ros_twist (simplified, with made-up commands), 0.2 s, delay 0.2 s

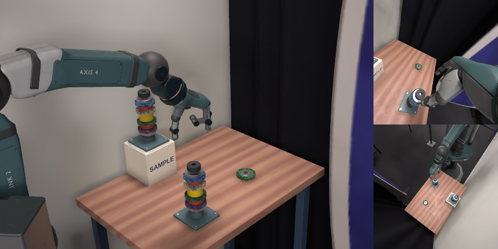R 417 -288 264, 14 10 -98, 58 -82 0, 51, tips 15 1 124, 15 92 126, 7 44 74. Base. Camera -677 -455 847, 88 14 -46, 13 -99 -6

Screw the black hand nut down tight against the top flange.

finished: true
